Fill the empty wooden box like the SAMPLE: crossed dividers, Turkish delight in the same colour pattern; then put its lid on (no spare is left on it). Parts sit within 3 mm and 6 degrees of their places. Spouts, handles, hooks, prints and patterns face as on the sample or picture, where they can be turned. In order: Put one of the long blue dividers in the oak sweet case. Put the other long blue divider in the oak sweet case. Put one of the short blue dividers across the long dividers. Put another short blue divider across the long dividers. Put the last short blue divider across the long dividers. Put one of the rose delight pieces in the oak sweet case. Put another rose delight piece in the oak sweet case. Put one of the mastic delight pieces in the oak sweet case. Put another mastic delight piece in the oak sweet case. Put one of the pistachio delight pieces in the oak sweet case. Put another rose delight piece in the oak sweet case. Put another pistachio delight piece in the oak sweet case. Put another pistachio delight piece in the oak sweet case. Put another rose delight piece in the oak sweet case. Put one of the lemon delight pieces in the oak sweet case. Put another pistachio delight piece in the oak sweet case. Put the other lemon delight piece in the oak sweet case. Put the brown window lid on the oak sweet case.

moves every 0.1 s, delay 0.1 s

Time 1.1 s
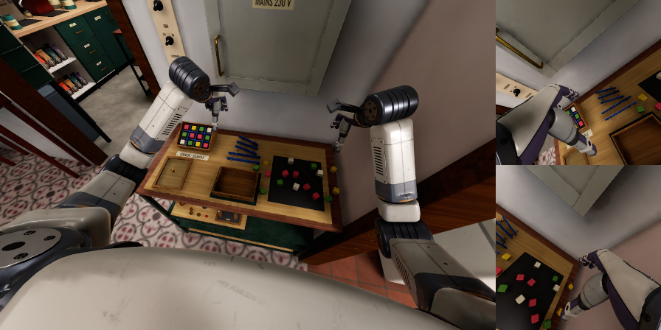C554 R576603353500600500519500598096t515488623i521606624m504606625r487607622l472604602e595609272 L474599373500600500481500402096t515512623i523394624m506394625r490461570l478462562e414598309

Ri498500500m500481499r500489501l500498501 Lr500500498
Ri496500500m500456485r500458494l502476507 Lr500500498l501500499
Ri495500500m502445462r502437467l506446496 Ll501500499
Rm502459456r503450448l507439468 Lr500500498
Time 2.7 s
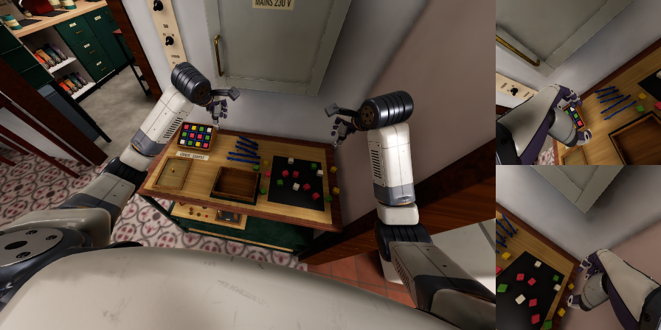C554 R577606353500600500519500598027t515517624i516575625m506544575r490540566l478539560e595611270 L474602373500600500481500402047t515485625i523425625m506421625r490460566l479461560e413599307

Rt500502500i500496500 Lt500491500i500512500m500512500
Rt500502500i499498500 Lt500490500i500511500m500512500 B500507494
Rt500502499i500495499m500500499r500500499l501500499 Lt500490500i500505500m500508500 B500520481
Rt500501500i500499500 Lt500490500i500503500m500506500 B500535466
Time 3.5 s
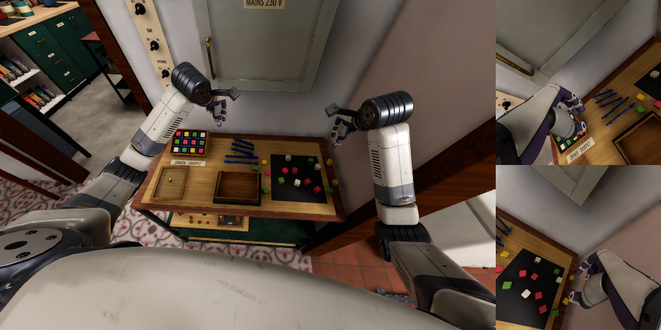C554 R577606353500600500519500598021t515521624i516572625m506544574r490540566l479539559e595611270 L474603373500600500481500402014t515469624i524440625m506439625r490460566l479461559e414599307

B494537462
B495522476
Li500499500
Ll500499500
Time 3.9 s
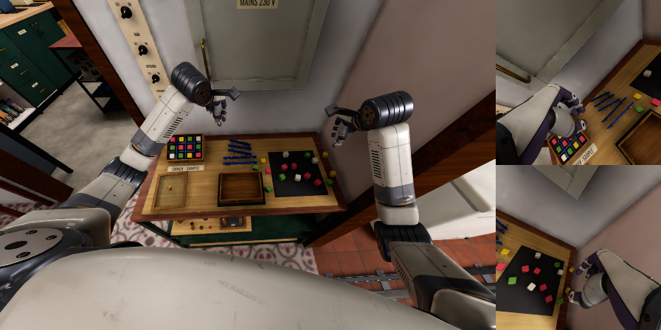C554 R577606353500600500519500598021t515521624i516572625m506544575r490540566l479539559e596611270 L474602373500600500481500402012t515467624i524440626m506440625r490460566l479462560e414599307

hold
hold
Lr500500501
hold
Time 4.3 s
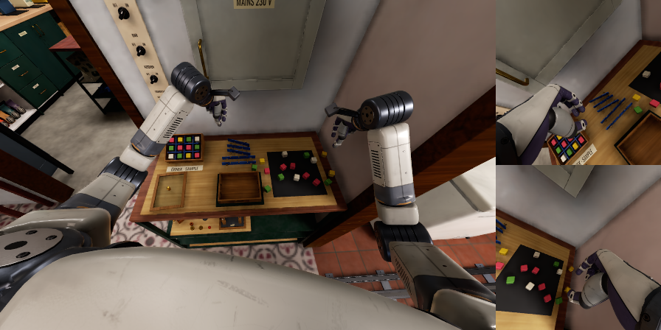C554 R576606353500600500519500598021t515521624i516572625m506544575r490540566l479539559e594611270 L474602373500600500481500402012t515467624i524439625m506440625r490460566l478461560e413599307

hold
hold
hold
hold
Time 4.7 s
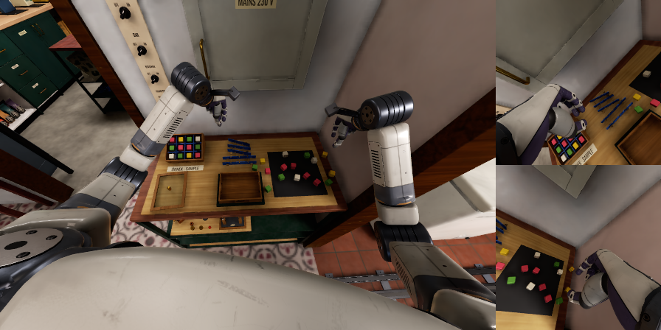C554 R576606353500600500519500598021t515521624i516572625m506544575r490540566l479539559e594611270 L474602373500600500481500402012t515467624i524439625m506440625r490460566l478461560e413599307

hold
R499501500 L499501500
R500505500e500505500 L500505500e500505500
R500513500e500513500 L500513500e500513500
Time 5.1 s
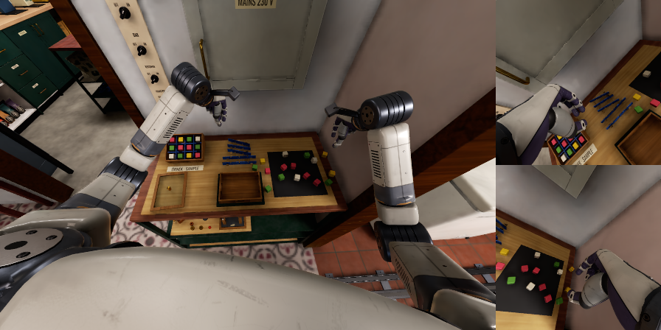C554 R577606353500600500519500598021t515521624i516572625m506544575r490540566l479539559e595611270 L474603373500600500481500402012t515467624i524439625m506440625r490460566l478461560e413599307

R501521500e500521500 L501521500e500521500
R500527500e500525498 L500527501e499525499
R500528501e500526498 L500529501e499526498
R500527500e500525498 L499528500e499526498
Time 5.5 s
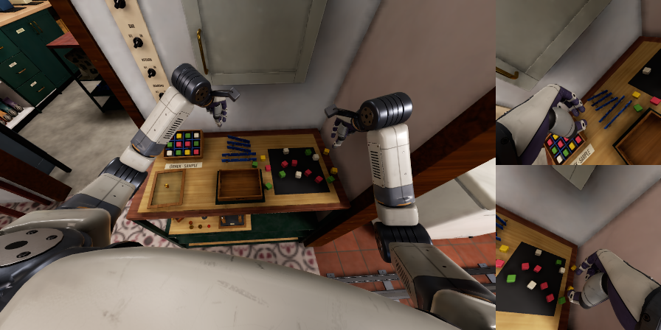C554 R576607353500600500519500598021t515521624i516572625m506544575r490540566l479539559e594611269 L474604373500600500481500402012t515467624i524439625m506440625r490460566l478461560e413600307

R500524500e500524499 L500524499e500524499
R500523500e500523499 L500523499e500523500
R500522500e500523500 L500522500e500522500
R500522500e500522500 L500522500e500522500
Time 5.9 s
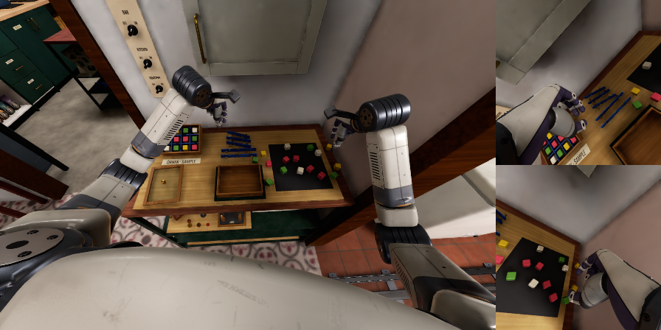C554 R577608353500600500519500598021t515521624i516572625m506544575r490540566l479539559e594612269 L474604373500600500481500402012t515467624i524439625m506440625r490460566l478461560e413600306

R500520500e500521501 L500520500e501521501
R500515500e500519504 L500515500e501519503
R500508500e500512504 Le501511503
hold
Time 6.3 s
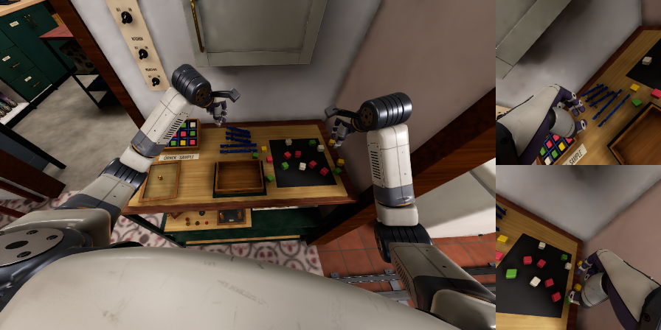C554 R577606353500600500519500598021t515521624i516572625m506544575r490540566l479539559e594611270 L474602373500600500481500402012t515467624i524439625m506440625r490460566l478461560e413599307

hold
hold
hold
hold
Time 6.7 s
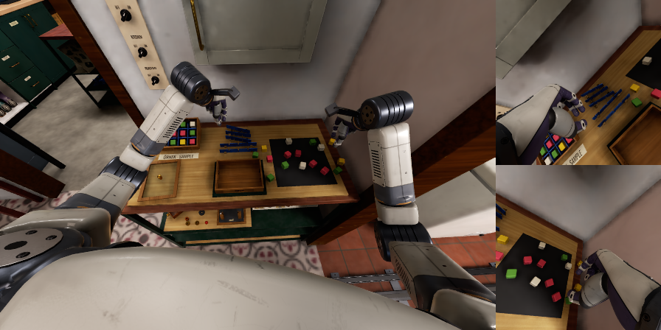C554 R577606353500600500519500598021t515521624i516572625m506544575r490540566l479539559e594611270 L474602373500600500481500402012t515467624i524439625m506440625r490460566l478461560e413599307

R498504501500499500500
R488516503500493500500
R474534505500484500500
R466545505500480500500
R471539502500483500500
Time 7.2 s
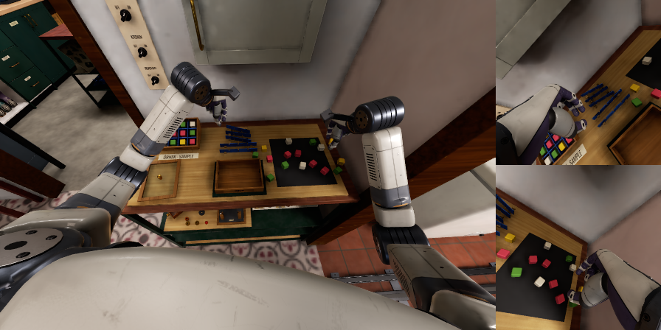C554 R570614354500600500506500600021t515521624i516572625m506544575r490540566l479539559e592615267 L474602373500600500481500402012t515467624i524439625m506440625r490460566l478461560e413599307

R484521501
R494507500
hold
hold
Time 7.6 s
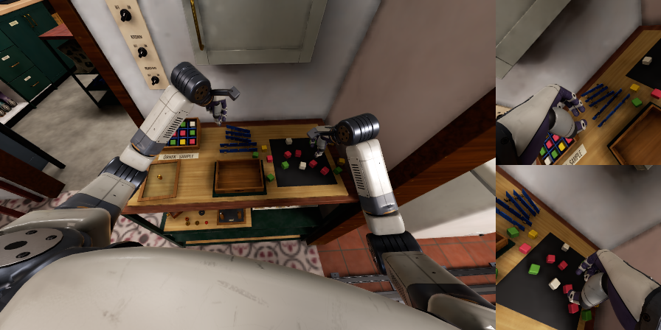C554 R564622355500600500495500600021t515521624i516572625m506544575r490540566l479539559e591616265 L474602373500600500481500402012t515467624i524439625m506440625r490460566l478461560e413599307

hold
L500502501
L503507504501498499500
L508518509502495499500e514515495
L513531513503491499500e526526490
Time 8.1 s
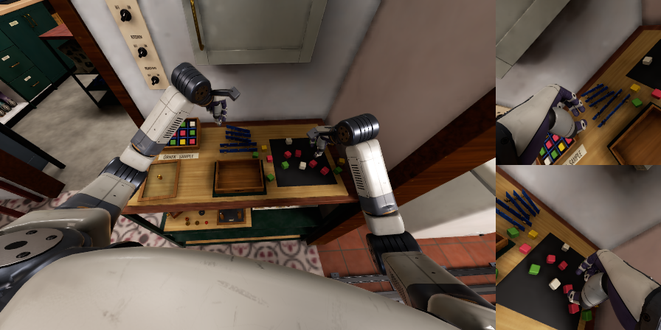C554 R564622355500600500495500600021t515521624i516572625m506544575r490540566l479539559e591616265 L474604374501600501482501402012t515467624i524439625m506440625r490460566l478461560e415601307

L516542515504488499500e533533484
L516547513504487499500e535534479
L514547508504488500500e534532477
L511540503503490501500e529525479
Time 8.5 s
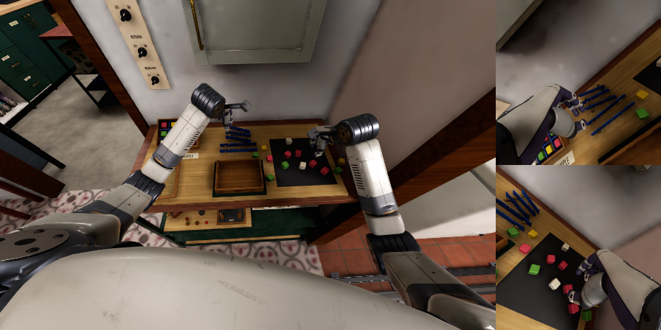C554 R564622355500600500495500600021t515521624i516572625m506544575r490540566l479539559e591616265 L480620379502600505498505400012t515467624i524439625m506440626r490460566l478461560e428614299

L507527501503493502500e520517484
L503513500
L501504500
R500500500
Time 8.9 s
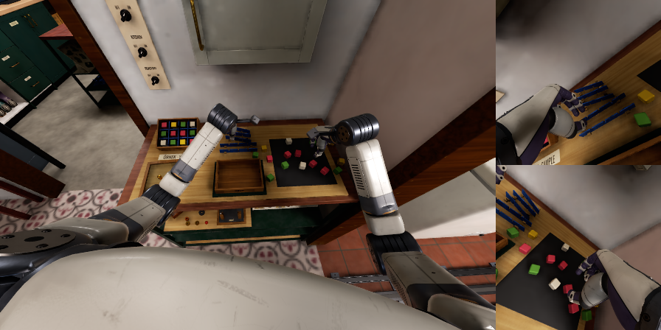C554 R564622355500600500495500600021t515521624i516572625m506544575r490540566l479539559e591616265 L483629380499600508505508400012t515467624i524439625m506440626r490460566l478461560e433618296

hold
hold
L500507500
L500514500
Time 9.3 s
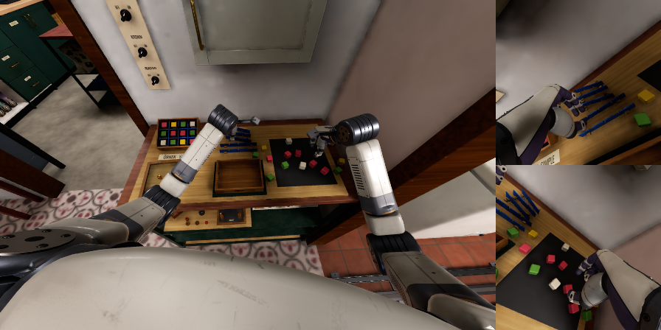C554 R564622355500600500495500600021t515521624i516572625m506544575r490540566l479539559e591616265 L483630380499600508505508401012t515467624i524439625m506440626r490460566l478461560e433618295

L500521500
L500524500
L500526500
L500525500499500499500
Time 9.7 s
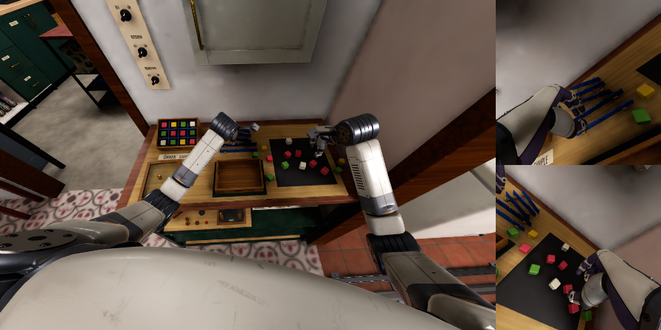C554 R564622355500600500495500600021t515521624i516572625m506544575r490540566l479539559e591616265 L483639380499600508505508400012t515467624i524439625m506440626r490460566l478461560e433620292

L501521500
L500517500
L500510500
L500504500
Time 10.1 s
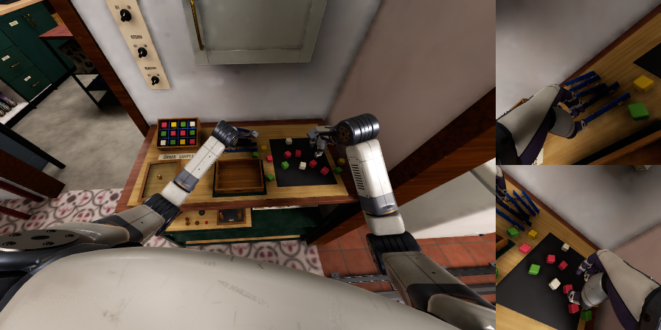C554 R564622355500600500495500600021t515521624i516572625m506544575r490540566l479539559e591616265 L483646380500600507505507400012t515467624i524439625m506440626r490460566l478461560e433622290

hold
hold
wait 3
L500507501
L500513501
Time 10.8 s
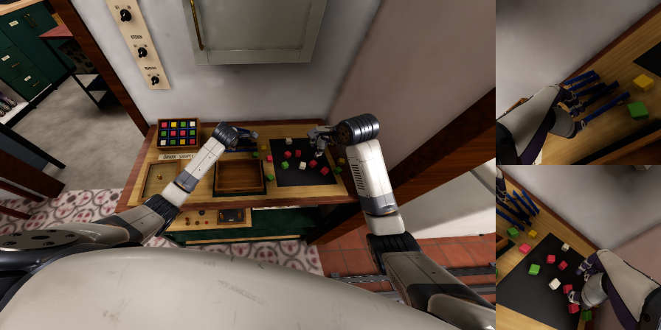C554 R564622355500600500495500600021t515521624i516572625m506544575r490540566l479539559e591616265 L483647380500600507505507400012t515467624i524439625m506440626r490460566l478461560e433622290

L500517501
L500515500
L500510500
hold
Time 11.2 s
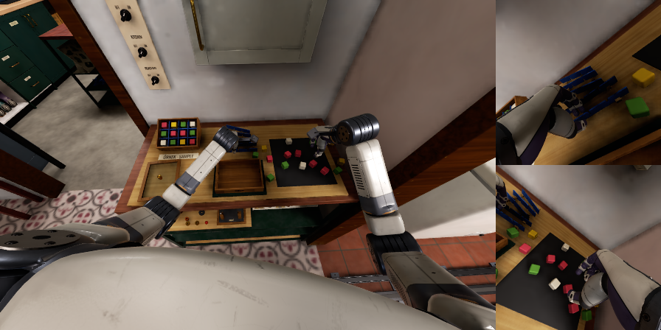C554 R564622355500600500495500600021t515521624i516572625m506544575r490540566l479539559e591616265 L483652380500600507506507400012t515467624i524439625m506440626r490460566l478461560e433623288

L500500500
Lt500495500i500505500m500505500
hold
Lt500495500i500506500m500506500
Lt500495500i500506500m500506500
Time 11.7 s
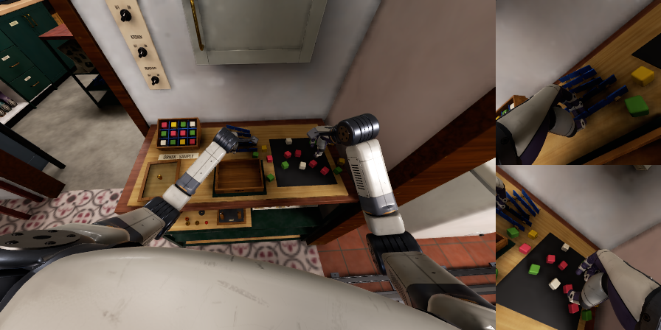C554 R564622355500600500495500600021t515521624i516572625m506544575r490540566l479539559e591616265 L483653380500600507505507400004t515463625i524444626m506444626r490460566l478461560e433623288

Lt500495500i500506500
Lt500499499i500502499m500501499
Lt500494497i499503498m500503497r500500499l501500499
L500498500t501490496i498504498m500505497r500500497l501500497
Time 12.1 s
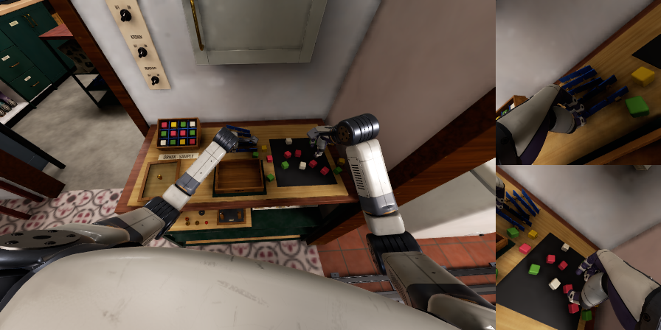C554 R564622355500600500495500600021t515521624i516572625m506544575r490540566l479539559e591616265 L483652380500600507505507400000t515462625i524447626m506446626r490460566l478461560e433623288

L500493500t501489496i499505498
L500486500i499505498r500500497
L500480499r500500497l500500498
L500474495t501491497l501500498
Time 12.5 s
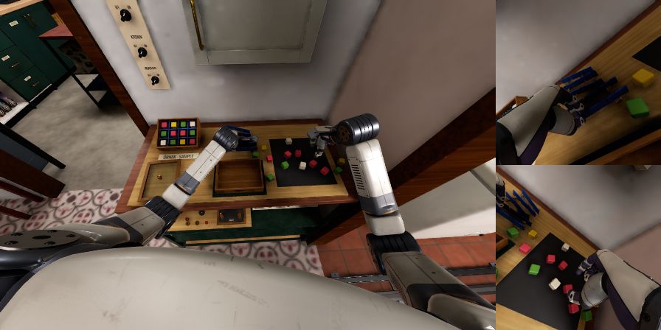C554 R564622355500600500495500600021t515521624i516572625m506544575r490540566l479539559e591616265 L483649380500600507505507400000t515461624i524447625m506447625r490460563l479460557e433622289

L501471488r500500497l501499498
L501476477r500500497l500499498e493501496
L501483466
L502490459r500499497l500500498
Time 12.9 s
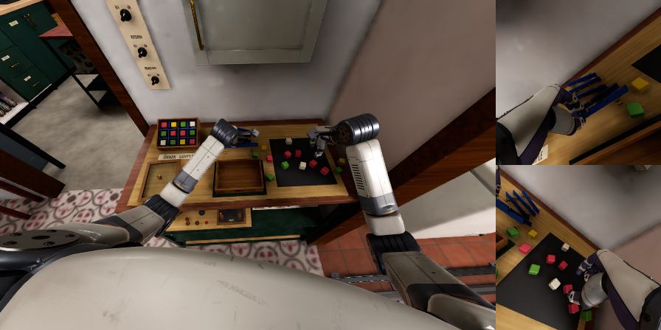C554 R564622355500600500495500600021t515521624i516572625m506544575r490540566l479539559e591616265 L483639374500600508506508400000t515461624i524447625m506447625r490460560l479459554e431623287

L502493457
L502496457500500501500l500499498
L502498458
L503500458r500499499
